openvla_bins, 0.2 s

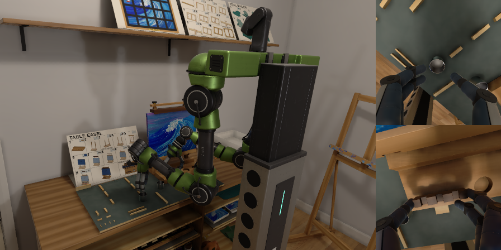R -89 260 1495, -10 93 35, 85 -10 51, 84, tips 0 -53 145, 12 58 146, -12 39 147. L -224 303 1275, -6 95 29, 17 -28 95, 46, tips 0 32 146, 12 -31 147, -12 -31 147. Base. Camera 773, 6 -95 -29

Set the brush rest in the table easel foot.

128 128 128 128 128 128 142 128 122 128 128 132 128 128 132 128 128 128 128 128 128 128 95 128 128 128 128 128 128 128 128 128 128 128 128
